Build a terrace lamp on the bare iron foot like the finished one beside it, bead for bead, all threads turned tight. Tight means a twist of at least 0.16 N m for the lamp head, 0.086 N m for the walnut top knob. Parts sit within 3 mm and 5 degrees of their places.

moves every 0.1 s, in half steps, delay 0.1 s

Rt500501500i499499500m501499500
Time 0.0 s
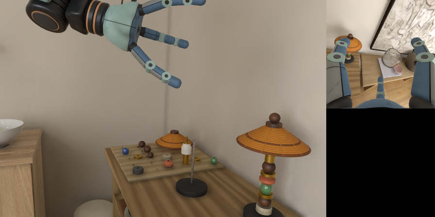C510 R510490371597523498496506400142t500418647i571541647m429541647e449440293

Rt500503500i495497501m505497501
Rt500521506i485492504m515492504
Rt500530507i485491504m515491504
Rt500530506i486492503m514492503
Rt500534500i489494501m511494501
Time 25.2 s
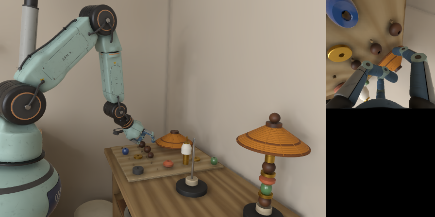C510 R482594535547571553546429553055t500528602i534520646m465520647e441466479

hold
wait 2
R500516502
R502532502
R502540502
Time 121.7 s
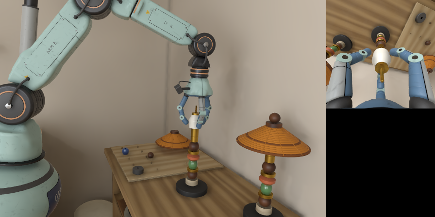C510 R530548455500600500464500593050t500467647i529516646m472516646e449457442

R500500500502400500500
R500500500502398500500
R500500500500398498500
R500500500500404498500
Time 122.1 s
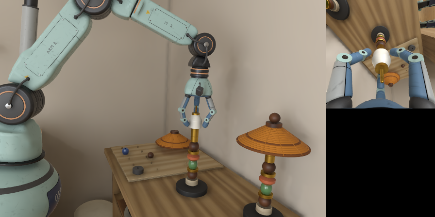C510 R530548455500600500409500541050t500467647i529516646m472516646e449457442

R500500500500440500500
R500500500500478500500
hold
hold
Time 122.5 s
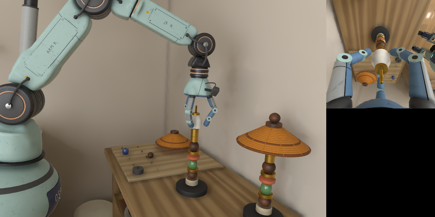C510 R530548455500600500400500505050t500467647i529516646m472516646e448457443

Rt500505500i496498500m504498500
hold
Rt500505500m504498500
Rt500505500i496498500m499500500
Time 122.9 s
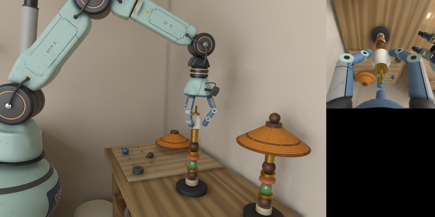C510 R530548455500600500400500506043t500471647i526515646m474515647e448457443

Rt500505500m499500500
Rt500503500i501500500
Rt500508497i491495496m511494496
R500500500t500515493i481489491m521488491
R500500500500508500500t500518491i477486488m524486488
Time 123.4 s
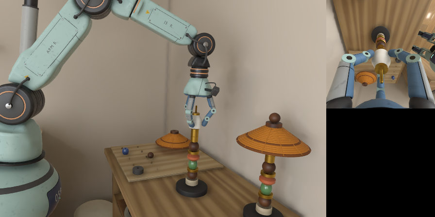C510 R530548455500600500400500506038t500475646i524514646m475515646e448457443

R500498500500544500500t500514494i482489492m519489492
R500498500500582500500i482490492
R500498500500598500500t500515494i480490491m519488491
R500498500500602500500t500517492i477488488m522486489
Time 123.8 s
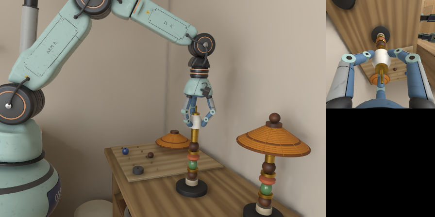C510 R530548455500600500416500554037t500476646i524513646m476515646e448457442

R500500502500604500500t500519491i475487487m524485488
R500500502498602500500i474486486m525484487
R502498502498604500500t500520491
R502500502500602500500i473487486
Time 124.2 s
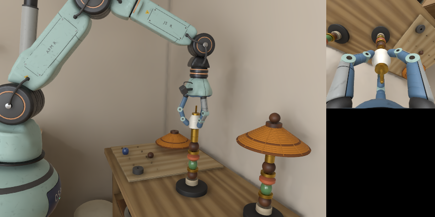C510 R529548455500600500478500598036t500476646i524512646m477514646e448457443

R502500502500604500500
R502500502500604500500
R504500502498604500500
R504500502498602500500
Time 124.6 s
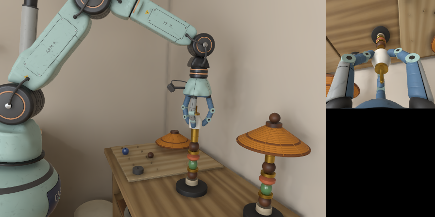C510 R529548455500600500554500584036t500476646i524512646m477514646e449457443

R504500502500602500500
R502500500500604500500
R502500500500602500500
R504500500498604500500
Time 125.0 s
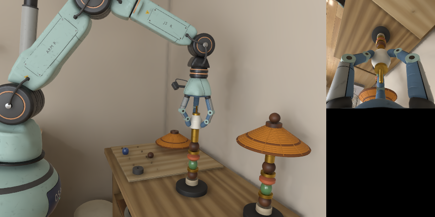C510 R529548455500600500597500522036t500475646i524512646m476514646e448457443

R504500500498604500500
R504500500498604500500
R504502498500602500500
R504502498500602500500
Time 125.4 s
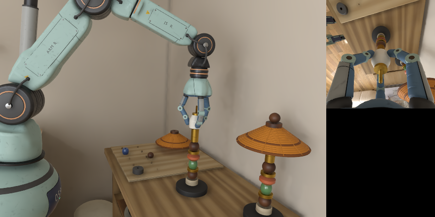C510 R529548456500600500584501446036t500475646i523512646m476513646e449457443

R502502498498602500500
R502502498498604500500
R504502496498602500500
R502502496498604500500
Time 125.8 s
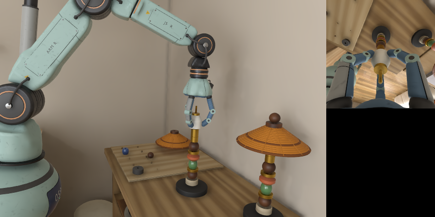C510 R530548456500600500523500403036t500475646i522512646m475513646e449457443

R502502496498602500500t500521490i475488487m526486487
R502502496498604500500
R502502496498602500500
R500502498498604500500
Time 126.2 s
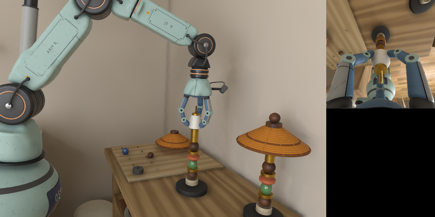C510 R530548455500600500448500414036t500475646i522513646m475513646e449457443

R500502498500604500500
R500502498500596500500
R500502498498560500500
hold
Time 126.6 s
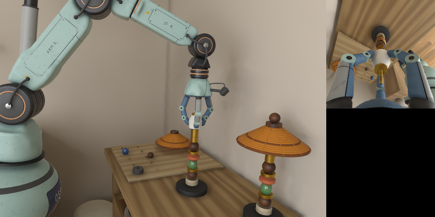C510 R530548455500600500408500461036t500476646i522513646m475513646e449457442

hold
R500502500500500500500
Ri476486487m527487486
Rt500516493i481489491m521490491
Rt500505498i493496498m507496498
Rt500499500i501501500m499500500
Rt500497500i502502500m497501500
R500502500t500495500i504502500m496502500
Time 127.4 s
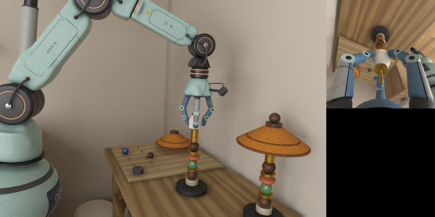C510 R530548455500600500406500465041t500473646i524514646m473514647e449457443

Rt500493500i505503500m496503500
Rm498502500
Rt500497500i502501500m500501500
R500500500500492500500
